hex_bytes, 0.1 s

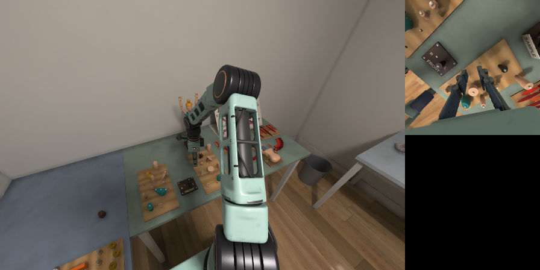R -42 677 569, 1 100 -1, -4 1 100, 30. Base. Camera 765, 0 64 77, 100 0 0

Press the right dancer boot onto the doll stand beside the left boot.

7DC8F88058018049BDC88800800800
